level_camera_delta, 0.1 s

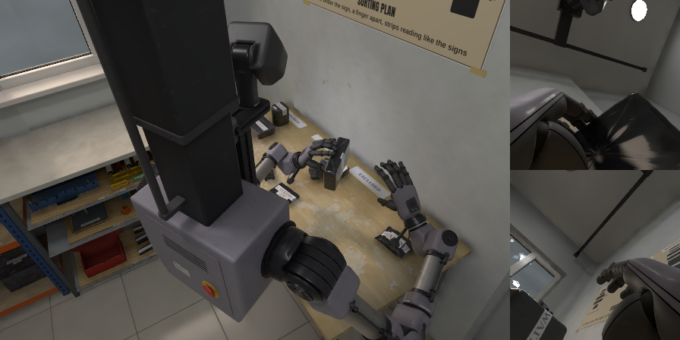R 319 803 810, -41 11 91, -12 -99 7, 96, tips 15 -23 117, 27 116 118, 5 117 119, -17 117 115, -42 112 96. L 197 815 945, 88 -3 -48, 13 98 17, 96, tips 16 15 122, 26 -103 125, 5 -101 126, -16 -101 122, -38 -95 107. Base. Camera 1075, -6 66 75, 100 9 0

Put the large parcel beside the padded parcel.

R472507548518480494500t500500500i500500500m500500500r500500500l500500500 L491499507512493487491t499470504i498523504m499514501r501507502l500500500 B500500500
